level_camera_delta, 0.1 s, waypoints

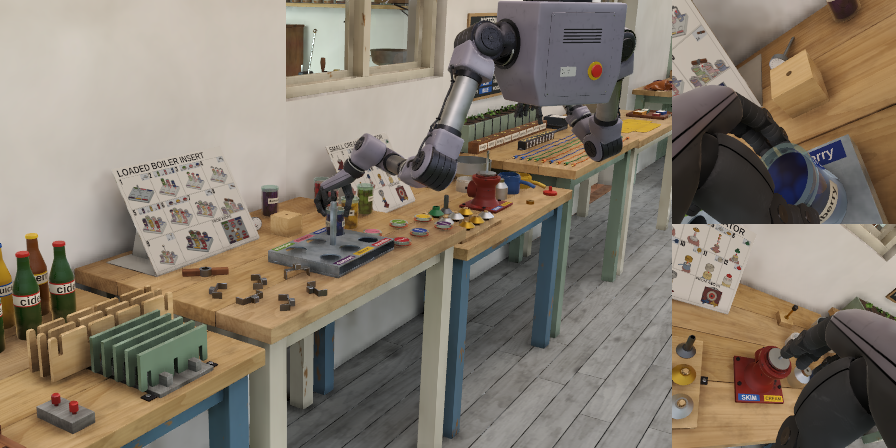R 667 392 2722, -3 100 6, -43 -6 90, 96, tips 15 -12 123, 26 105 124, 5 106 125, -16 106 122, -40 102 103. L 8 611 2257, 1 100 -2, 94 -1 -33, 47, tips 19 -15 125, 23 -77 125, 5 -77 125, -12 -43 56, -28 -40 50. Base. Camera 709, 0 28 96, 100 -2 0

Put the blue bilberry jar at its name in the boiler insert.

R501500501t500500500 L501500500500500500501t499501500i500500499m500500499r500500500l500500500 B500501499
